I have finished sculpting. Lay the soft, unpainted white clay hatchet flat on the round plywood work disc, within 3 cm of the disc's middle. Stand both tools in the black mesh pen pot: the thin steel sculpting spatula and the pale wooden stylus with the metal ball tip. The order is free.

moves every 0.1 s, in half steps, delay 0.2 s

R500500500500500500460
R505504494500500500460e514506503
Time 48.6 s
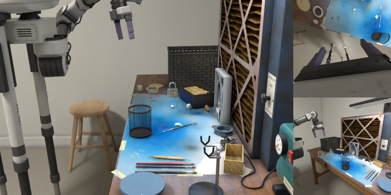C519 R475550589515599495546488412110e402529643

R512510481502500498460e528508504
R523522464504500498500e548506502
R534530447504500498460e566502496
R544538432506498496460e586502491
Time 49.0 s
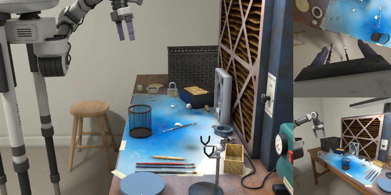C519 R478552585516599496546489412080e408530643

R550544423506498496460e593496482
R551546419506500496468e588482472
R551546419505500494500e597492466
R553546417507500493500e605500461
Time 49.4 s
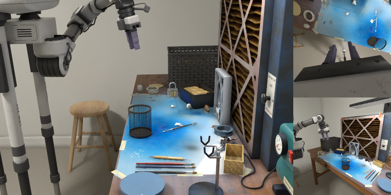C519 R486559572518598500546491412030e421529641

R553546417505500494500e612516454
R553544419505498494500e606514449
R553544419505498494500e595504440
R553546419505500494500e593510434
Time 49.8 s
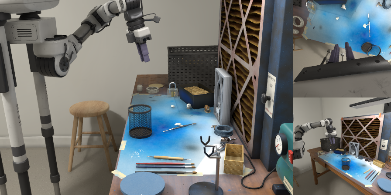C519 R497569555522597505546494412019e442529633

R553546417505500494500e592522430
R553546419506498496500e586518422
R553544419508498495500e573506419
R551544419507500493500
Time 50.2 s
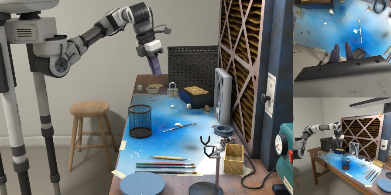C519 R509580536526596510547497412019e466532616

R551544419505500494500
R546548432504500496500
R538554447504500496500
R523552468
